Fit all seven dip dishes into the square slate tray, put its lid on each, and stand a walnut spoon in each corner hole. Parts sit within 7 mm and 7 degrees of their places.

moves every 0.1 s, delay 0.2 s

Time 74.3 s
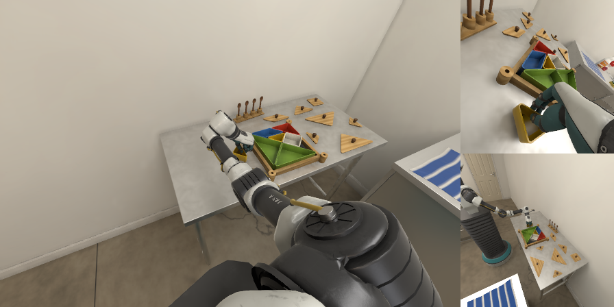C546 R518658406500600500595500532000t515539624i524552625m507553625r490540562l479539556e518611320 E460546

R500470499
R500468499
R500473498r500501498l500501498
R500480498
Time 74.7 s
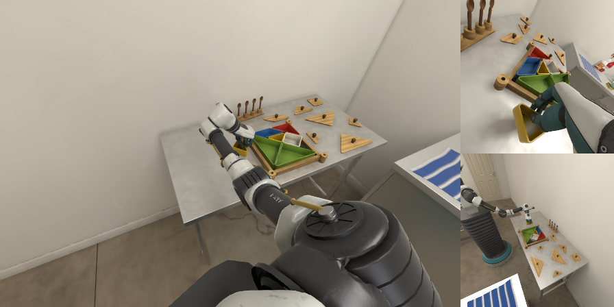C546 R518648406500600500595500532000t515539624i524552625m506553625r490540559l479539553e519610321 E460546

R500489498
Rr499501499l500501499
hold
hold
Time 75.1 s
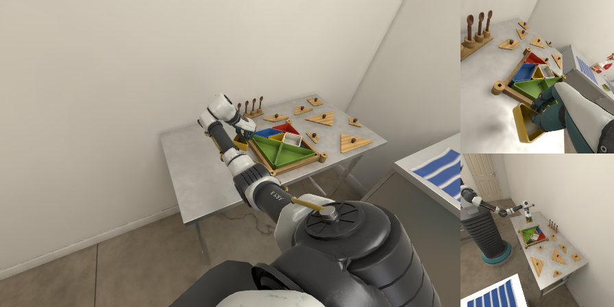C546 R518640406500600500595499532000t515539624i524552625m506553625r491541557l479540551e519609323 E460546

Rr500502499l500501500 B500498499
B499493496
B497486492
B496478488
R503499500500500501500 B495470484
